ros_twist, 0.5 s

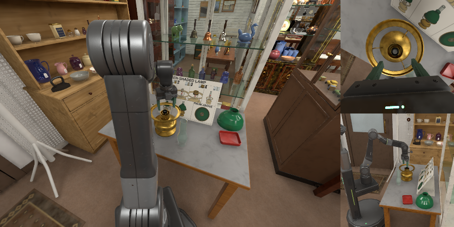R 488 -230 208, 6 -2 -100, -7 -100 2, 78. Camera -88 -32 643, 73 -28 -62, -36 -93 0

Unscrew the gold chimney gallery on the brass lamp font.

twist: {linear: {x: 0.047, y: 0.006, z: -0.033}, angular: {x: 0.02, y: 0.13, z: 0.06}}
gripper: {position: 0.078}
